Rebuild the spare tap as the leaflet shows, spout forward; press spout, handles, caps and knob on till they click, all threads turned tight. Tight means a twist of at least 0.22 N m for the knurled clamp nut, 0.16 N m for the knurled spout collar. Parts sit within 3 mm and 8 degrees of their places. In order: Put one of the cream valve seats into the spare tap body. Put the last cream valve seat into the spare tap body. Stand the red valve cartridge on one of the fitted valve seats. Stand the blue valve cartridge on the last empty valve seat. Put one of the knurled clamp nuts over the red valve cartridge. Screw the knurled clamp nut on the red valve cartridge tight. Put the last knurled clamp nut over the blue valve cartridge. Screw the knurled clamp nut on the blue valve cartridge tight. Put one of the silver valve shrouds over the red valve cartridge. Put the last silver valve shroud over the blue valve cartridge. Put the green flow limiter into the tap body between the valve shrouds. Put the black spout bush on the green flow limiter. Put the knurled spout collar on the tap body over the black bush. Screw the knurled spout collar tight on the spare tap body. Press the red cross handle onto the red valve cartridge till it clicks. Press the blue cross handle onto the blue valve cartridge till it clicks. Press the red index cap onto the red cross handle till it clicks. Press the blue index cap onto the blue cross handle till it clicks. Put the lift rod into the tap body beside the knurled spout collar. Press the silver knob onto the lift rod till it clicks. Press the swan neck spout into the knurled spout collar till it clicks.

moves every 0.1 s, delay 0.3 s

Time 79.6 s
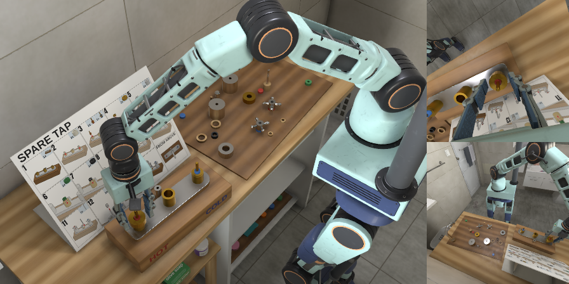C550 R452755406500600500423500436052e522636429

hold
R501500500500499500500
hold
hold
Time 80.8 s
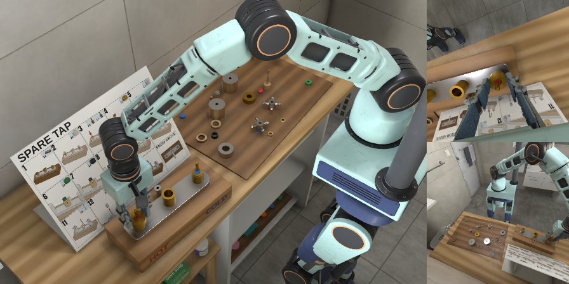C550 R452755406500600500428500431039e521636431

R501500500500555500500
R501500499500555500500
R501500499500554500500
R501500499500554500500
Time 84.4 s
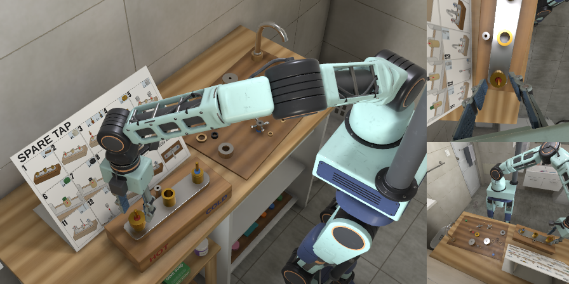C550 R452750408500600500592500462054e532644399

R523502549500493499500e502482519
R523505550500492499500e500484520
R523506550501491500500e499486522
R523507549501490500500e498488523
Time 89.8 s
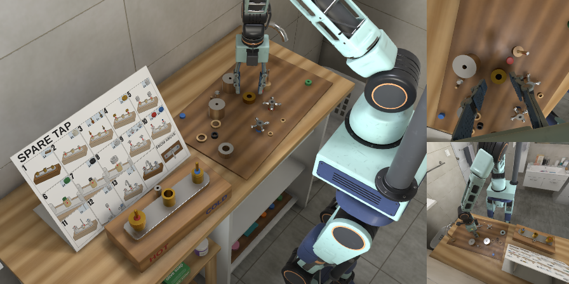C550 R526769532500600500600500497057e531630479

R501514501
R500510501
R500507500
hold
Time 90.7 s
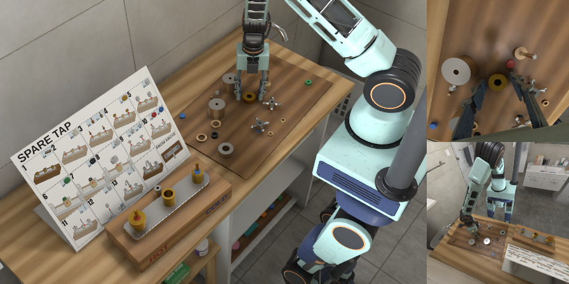C550 R527777533500600500600500497057e530634483

hold
hold
hold
hold
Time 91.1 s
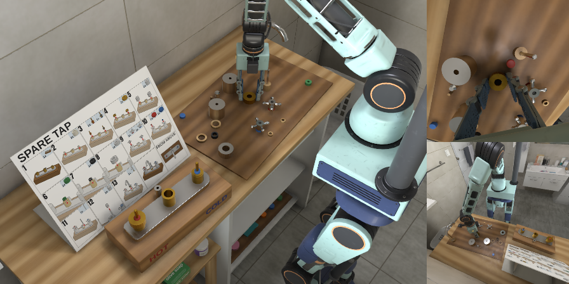C550 R527777533500600500600500497041e530634483

hold
R499488496
R496475491500498500500
R490470477500488500500
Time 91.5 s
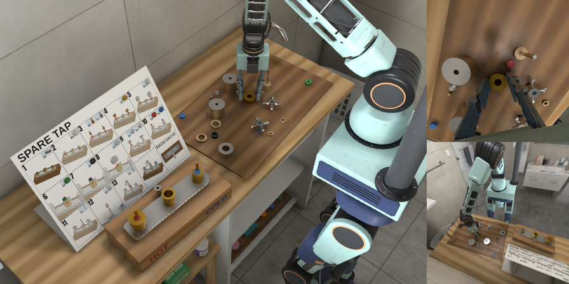C550 R527777533500600500600500497041e530634483

R485472464500476499500
R484478462500464499500e511477470
R485483465500455500500e512481479
R486487469499452500500e514483487
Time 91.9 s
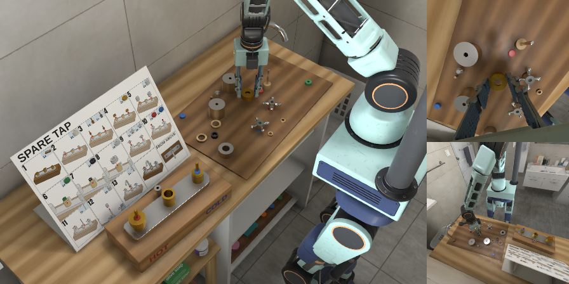C550 R525768528499600500600501505041e533627476

R487489471499452500500
R488489471500452500500
R488489471500452500500
R488489472500453500500
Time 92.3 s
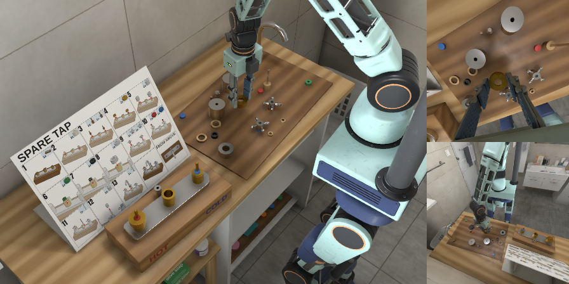C550 R518760512500600500577500564040e538617466

R488489472500452500500
R488489471499452500500
R487489472499453499500e509493492
R487489472500452500500e509493491
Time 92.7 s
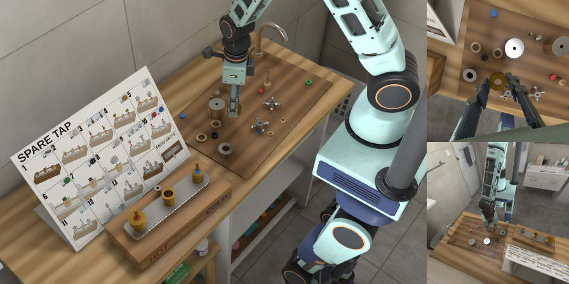C550 R512755497500600500504500600040e545612463

R487489471500452500500
R488488471500451500500
R488488472500452500500
R488489472499452500500
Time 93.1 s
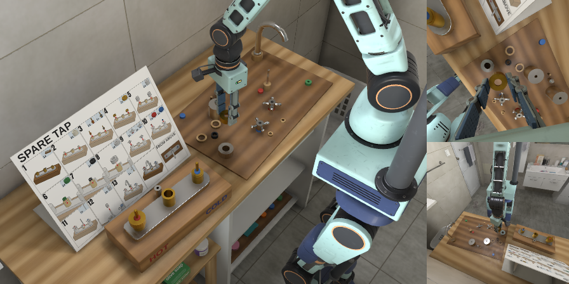C550 R507750485500600500435500576040e550608459

R488489471499452500500
R487489472500452500500
R487489471500452500500
R487489470499452500500
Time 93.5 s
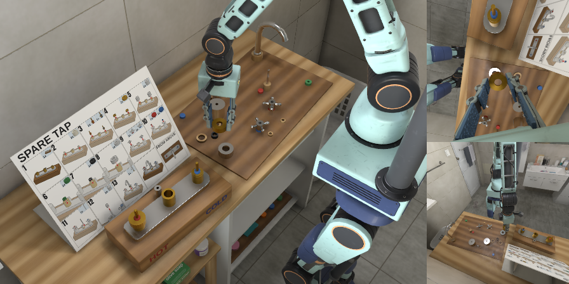C550 R502745474500600500402500521040e553606458

R487488469499452500500e501499496
R484487464500457500500
R482488459500463500500
R485496464500477500500
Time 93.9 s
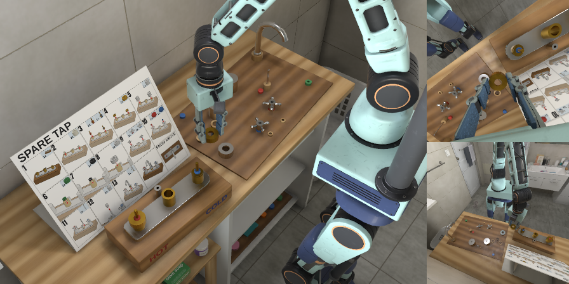C550 R496740459500600500419500442040e555605458

R489505473499490500500
R493510485
R498511496
R500507500
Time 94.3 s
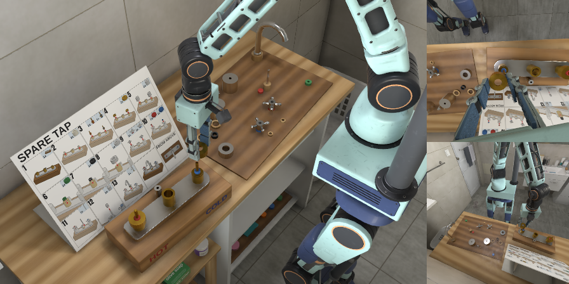C550 R490736445501600501452501412041e553606454

hold
hold
hold
R500504501
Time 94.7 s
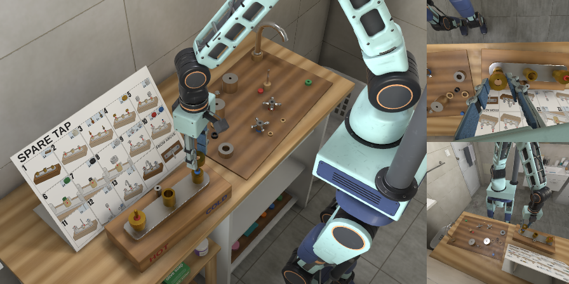C550 R488740441500600500454500411041e549608454

R499509500
R499514500
R500517500
R500517500
R500515500
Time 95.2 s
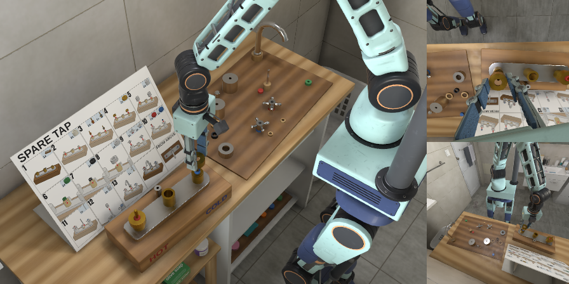C550 R488742441500600500454500411041e547609454

R500510500
R500505500
hold
hold
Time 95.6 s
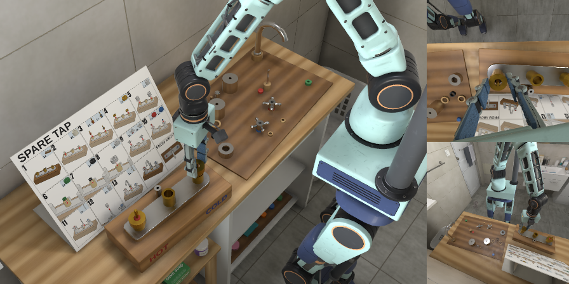C550 R488750441500600500454500411041e542612454

hold
R501501501500499500500
R501502501
R500502500
R500502500
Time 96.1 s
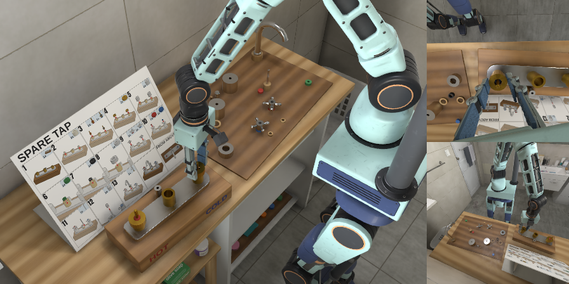C550 R488751441500600500454500411041e542613454

R500504500
R500505500
hold
hold
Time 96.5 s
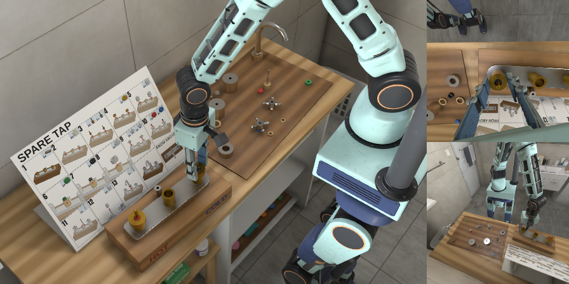C550 R488752441500600500455500411041e541613454

R500501500500524500500
R500501500500548500500
R500501500500557500500e501499478
R500501500500557500500
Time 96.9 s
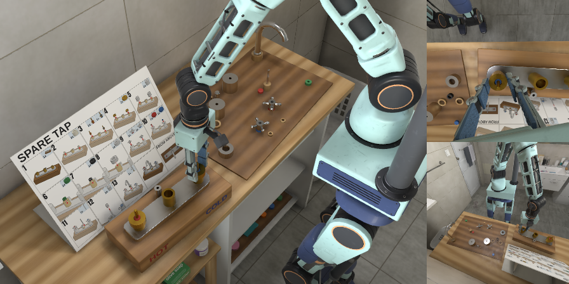C550 R488753441500600500455500411041e540614454

R501501500500557500500
R501501500500558500500
R501501499500558500500
R501501499500556500500e501501478
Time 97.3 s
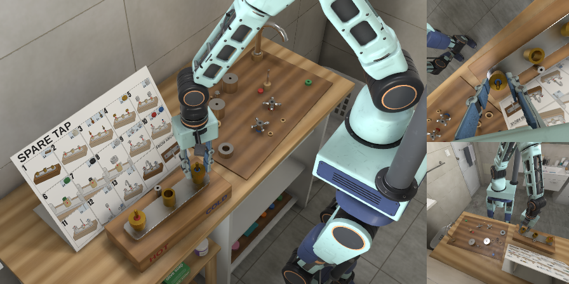C550 R488753441500600500405500469041e541613446

R502501499500557500500
R502501499501557500500
R502501498500556500500
R502501498500557500500
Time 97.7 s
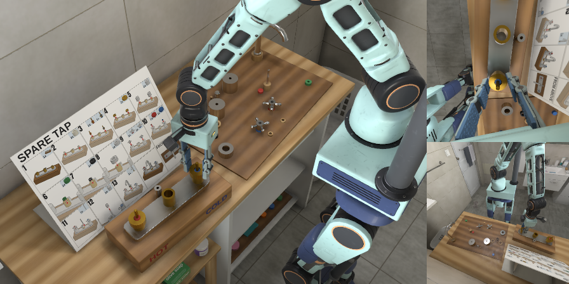C550 R487753441500600499415500553041e541614438

R502501498500557499500e501506477
R502501497500557499500
R502501497500556499500
R502501496499557499500
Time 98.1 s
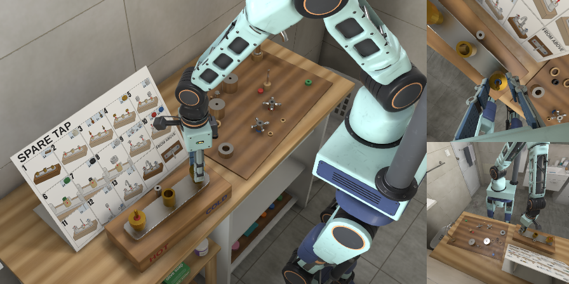C550 R487753441499600500474500597041e542615430

R502501496499557499500e501509476
R502501496499557499500
R502501495499556500500
R502501495499557500500
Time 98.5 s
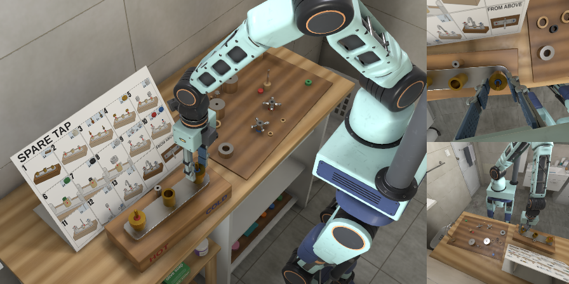C550 R487753442500600500566500575041e542617421

R501501495499557500500e501513476
R501501495499557500500
R501501495499556500500
R501501495499553500500
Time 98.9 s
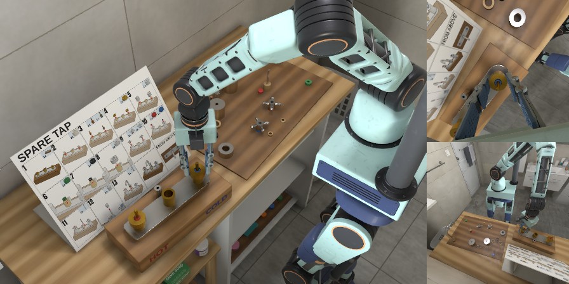C550 R487753442500600500600500499041e543622412

R500501495499533499500
R500501495500511499500
hold
R500501495499500500500
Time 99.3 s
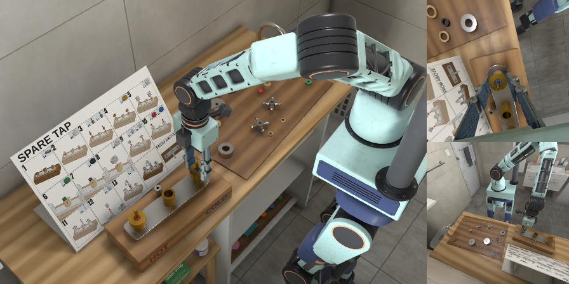C550 R488753442500600500565501424041e543627403

R500501496499500500511
hold
R500501496499499500500
hold
